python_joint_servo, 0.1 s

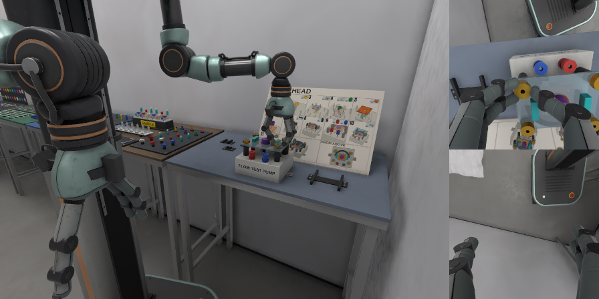R joints -44 19 125 13 -80 -79, 182 -290 137, 0 0 -100, 0 100 0, 126, tips 0 -75 146, 12 74 147, -12 74 147. L joints -2 -2 95 -2 -93 -26, 406 224 125, 0 0 -100, -90 44 0, 13, tips 0 16 145, 12 -15 146, -12 -14 146. Torso joints 945. Base. Camera 412 -512 374, -22 91 -35, 97 23 -2
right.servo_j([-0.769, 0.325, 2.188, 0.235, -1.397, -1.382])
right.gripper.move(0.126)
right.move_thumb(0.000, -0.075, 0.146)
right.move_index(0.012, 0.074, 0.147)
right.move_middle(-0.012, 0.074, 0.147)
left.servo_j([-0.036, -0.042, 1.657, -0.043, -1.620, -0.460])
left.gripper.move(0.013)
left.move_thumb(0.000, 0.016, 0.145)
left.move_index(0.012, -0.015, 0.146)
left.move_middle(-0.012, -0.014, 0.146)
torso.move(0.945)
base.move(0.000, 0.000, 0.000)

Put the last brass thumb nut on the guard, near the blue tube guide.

left.servo_j([-0.032, -0.039, 1.651, -0.040, -1.618, -0.888])
left.gripper.move(0.000)
left.move_thumb(0.000, 0.012, 0.144)
left.move_index(0.012, -0.012, 0.145)
left.move_middle(-0.012, -0.011, 0.145)
